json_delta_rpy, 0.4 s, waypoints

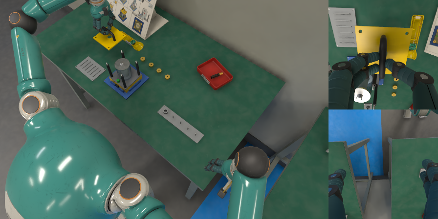R 322 -427 203, 1 1 -100, 0 100 1, 126, tips 0 -75 146, 12 74 147, -12 74 147. L 538 363 185, 1 -1 -100, 100 -4 1, 7, tips 0 11 143, 12 -13 145, -12 -13 145. Base. Camera 97 -376 968, 33 31 -89, 65 -76 -2

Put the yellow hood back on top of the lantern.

{"right": {"position": {"x": 0.0, "y": -0.1, "z": 0.0}, "index": {"index_x": 0.0, "index_y": -0.1, "index_z": 0.0}}, "left": {"position": {"x": -54.2, "y": -112.7, "z": 56.5}, "rotation": {"roll": 0.0, "pitch": 0.7, "yaw": 0.0}, "grip": 0.00, "thumb": {"thumb_x": 0.0, "thumb_y": -12.6, "thumb_z": -5.9}, "index": {"index_x": 0.0, "index_y": 10.4, "index_z": -4.2}, "middle": {"middle_x": 0.0, "middle_y": 10.2, "middle_z": -4.2}}}
